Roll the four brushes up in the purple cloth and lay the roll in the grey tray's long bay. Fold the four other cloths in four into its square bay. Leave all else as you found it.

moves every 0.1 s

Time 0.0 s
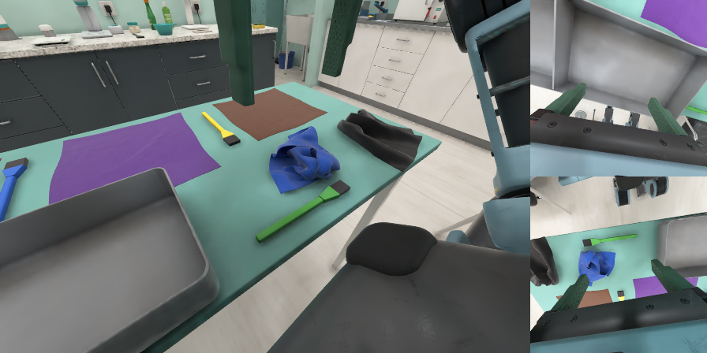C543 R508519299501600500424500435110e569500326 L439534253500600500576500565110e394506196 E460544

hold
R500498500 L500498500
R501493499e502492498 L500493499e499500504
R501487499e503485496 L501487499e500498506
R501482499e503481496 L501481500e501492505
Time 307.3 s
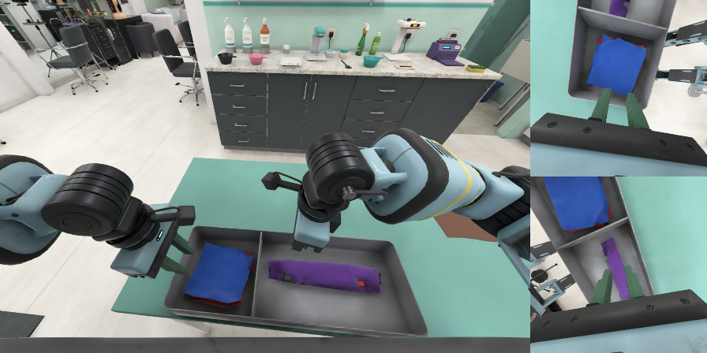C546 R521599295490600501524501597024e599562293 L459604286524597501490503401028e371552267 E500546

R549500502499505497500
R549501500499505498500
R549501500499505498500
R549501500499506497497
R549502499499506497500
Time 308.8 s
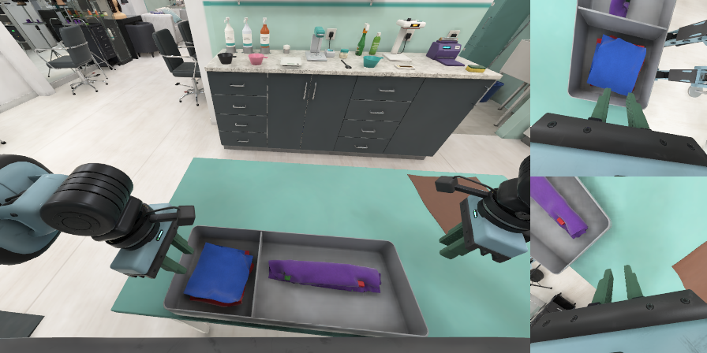C546 R600602291500600500552500585021e646549233 L459604286524597501490503401028e371552267 E500546

R546504486500506500500
R545505483500505500500
R545505482500505500500e499485461
R544505480500505500500e497487462 Le500496500
R543506478500505499500e495487466
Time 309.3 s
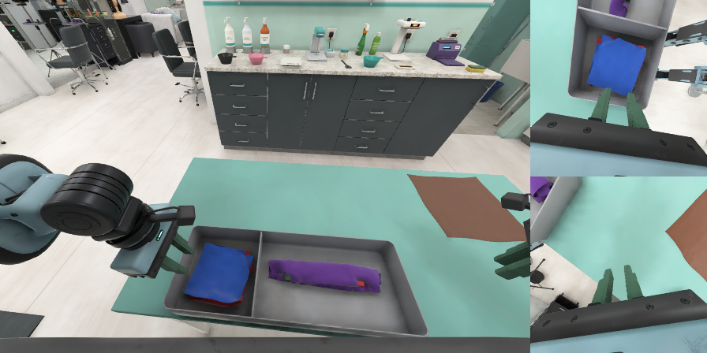C546 R624605282499600500561501580021e647540211 L459604287524597501490503401028e371552267 E500546

R543507477500505499500e494488468
R542507477500505500500
R542506478500505500500
R542509477500504500500
R542510478500504499500
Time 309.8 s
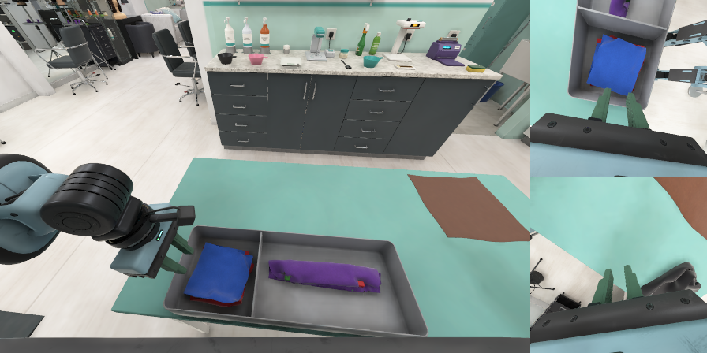C546 R647609269499600500567500574021e644534197 L459604286524597501490503401028e371551267 E500546

R542511478500504499500e495498486
R541514478500504500500e497501490
R540517478500504500500e498502493
R539519478500504499500
R537521479500503499500
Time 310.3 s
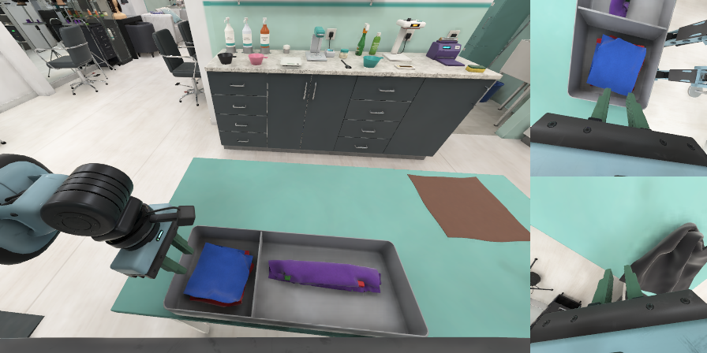C546 R668618258500600500572500569021e642534192 L459604286524597501490503400028e371551267 E500546

R533520480500503500500
R528518483500503500500
R521514487
R514509491500501499500
R507504495
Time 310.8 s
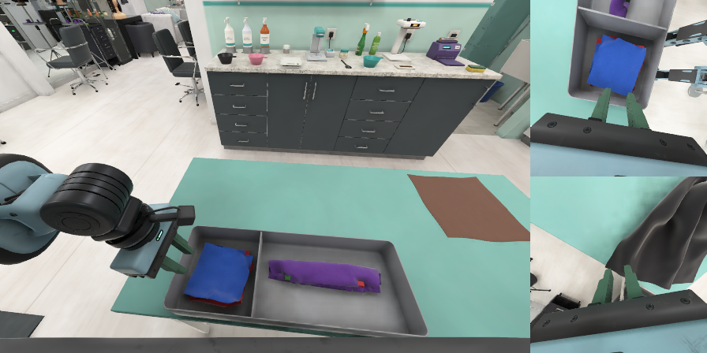C546 R680625250500600500575500566021e643535194 L459604286524597501490503401028e371551267 E500546

hold
R500500500
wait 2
R499503500
R499506500500499500500
R499510500500498500500e501505501
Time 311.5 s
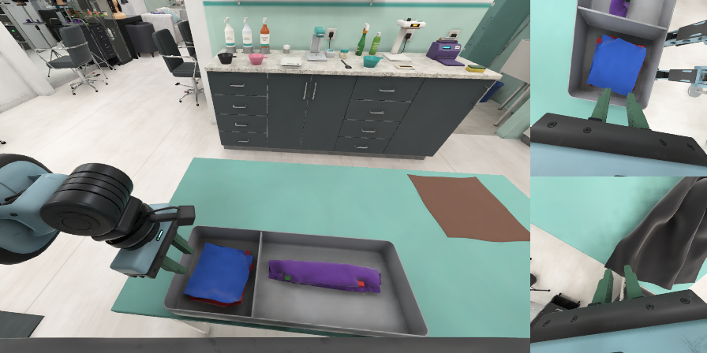C546 R680627250500600500574500567021e643536194 L459604286524597501490503401028e371551267 E500546

R499512500500497500500e501506501
R498511500500497500500
R498510499
R499507499500499500500
R500505500500499500500
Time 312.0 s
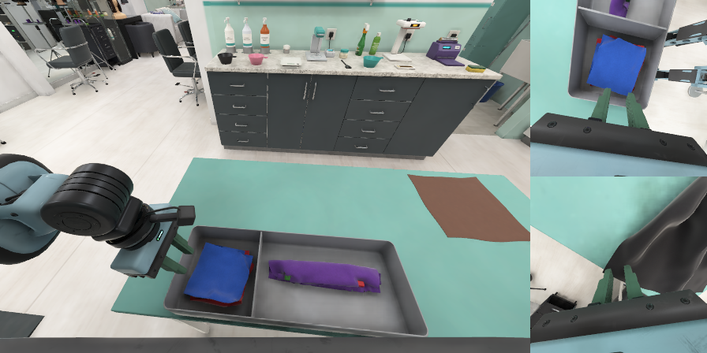C546 R679632250500600500572500570021e644538195 L459604286524597501490503401028e371551267 E500546

R500503500
hold
R500500500500500500497
R500500500500500500496
hold
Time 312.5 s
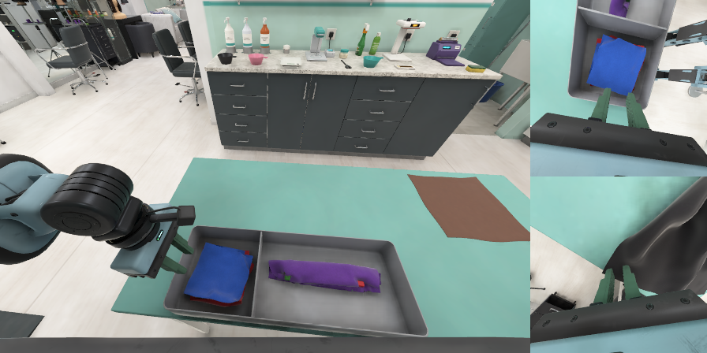C546 R679633250500600500571500570017e644538196 L459604286524597501490503401028e371551267 E500546

R500500500500500500503
hold
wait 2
R500501500
R500502500
R500502500
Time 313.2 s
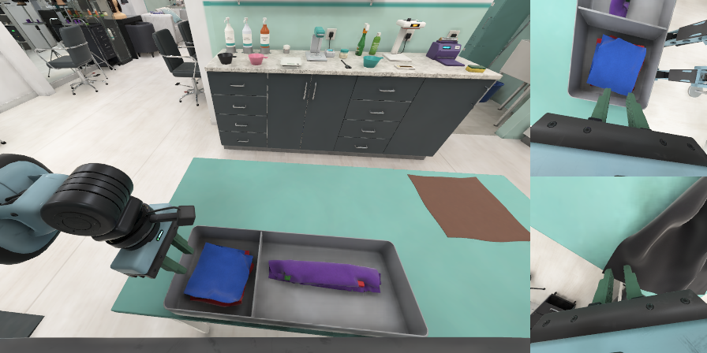C546 R679633250500600500571500570020e644538196 L459604286524597501490503401028e371551267 E500546

R500503500
hold
R500503500500500500496
hold
R500503500500500500497
hold
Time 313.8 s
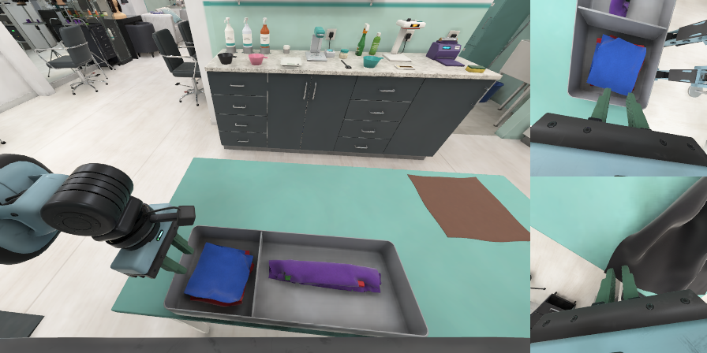C546 R680633250500600500572500570013e644538196 L459604286524597501490503401028e371551267 E500546

R500503500500500500497
hold
R500503500500500500497
hold
R500502501500500500497
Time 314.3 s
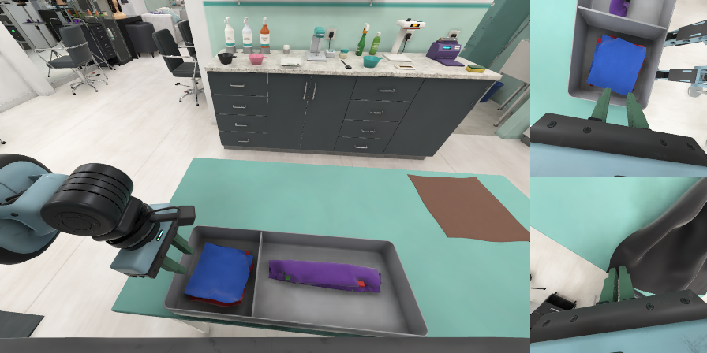C546 R679633250500600500572500570000e644538196 L459604286524597501490503401028e371551267 E500546

hold
R500503500
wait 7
R500499500
R501495500500500500510
R502492502
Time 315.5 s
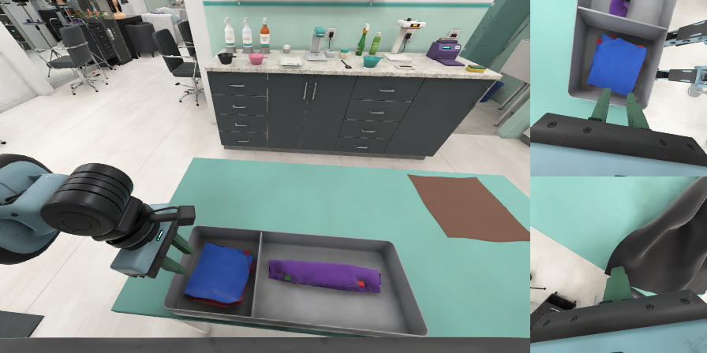C546 R679632250500600500572500570005e644538195 L459604286524597501490503401028e371551267 E500546

R503491503500500500516
R504493504
R504497504500500500505
R503499503
R502500502
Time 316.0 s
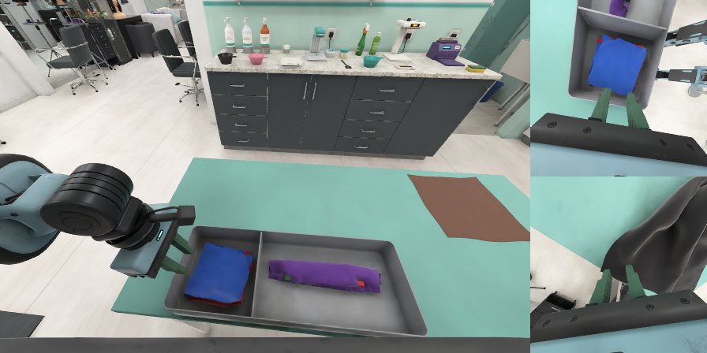C546 R681630252500600500572500570026e644538196 L459604286524597501490503401028e371551267 E500546

R501500501
hold
hold
R499506497500498500504
R497510495500496499500
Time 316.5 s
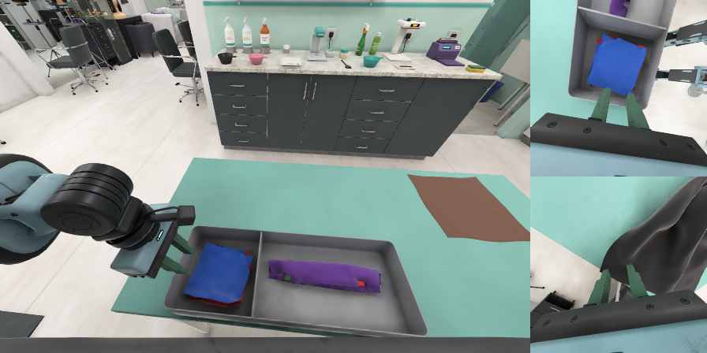C546 R681631251500600500570500571030e644538197 L459604286524597501490503401028e371551267 E500546

R497508496
R499503499500499500500
hold
hold
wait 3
R500502500
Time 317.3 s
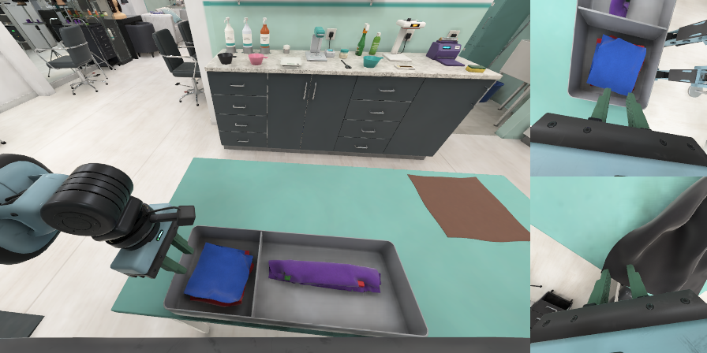C546 R681633251500600500569500573030e644538197 L459604286524597501490503401028e371551267 E500546

R500503500
R500503500
R500503500
R500504500
hold
hold
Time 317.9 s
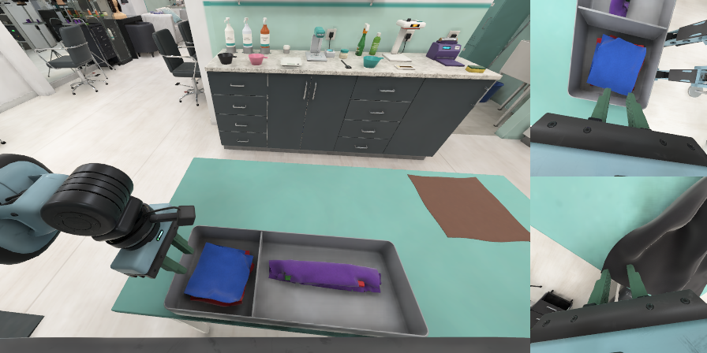C546 R681633251500600500569500572030e644538197 L459604286524597501490503401028e371551267 E500546

hold
hold
R500503500499499501496
hold
R501503500500500500500
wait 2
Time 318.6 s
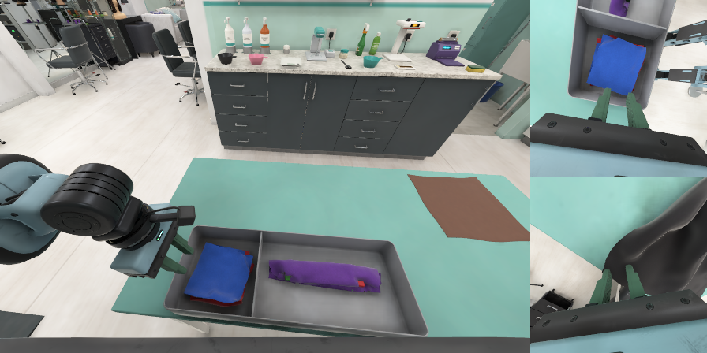C546 R681633251499600499569501573026e645538198 L459604286524597501490503401028e371551267 E500546

hold
hold
hold
hold
hold
hold
hold
R500504500
hold
R501503500
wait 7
R500504500
hold
R501503500
hold
hold
hold
hold
hold
hold
R500504500
hold
R501503500
hold
hold
hold
hold
hold
R500504500
hold
R501503500
hold
hold
hold
hold
hold
R500504500
hold
hold
R501503500500500500495
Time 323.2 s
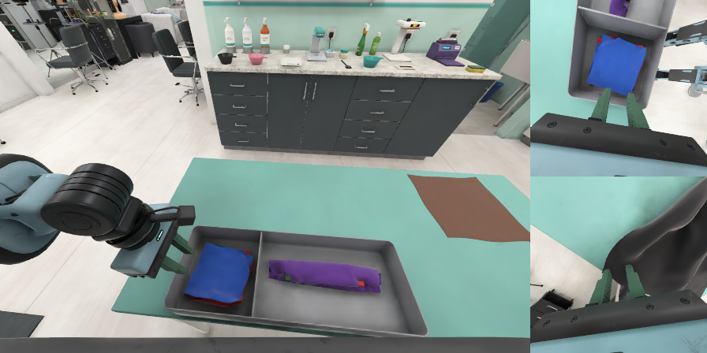C546 R681633251499600499569501573026e645538198 L459604286524597501490503401028e371551267 E500546

hold
hold
hold
R500504501500500499496
hold
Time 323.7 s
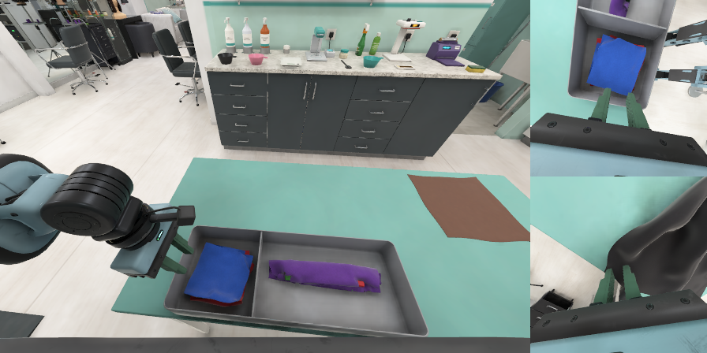C546 R681633251500600499569501573017e645538198 L459604286524597501490503401028e371551267 E500546

R500503500500500500497
hold
R500503501500500500497
hold
R500504501
hold
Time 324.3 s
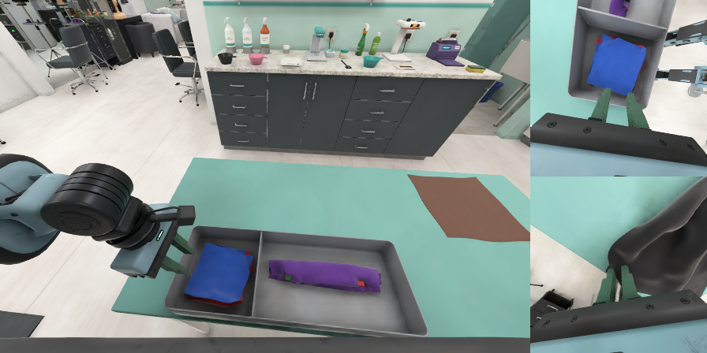C546 R681633251500600499569501573012e645538198 L459604286524597501490503401028e371551267 E500546

R500503501500500500497
R500503501500500500497
R501504501500500500497
hold
R500503500
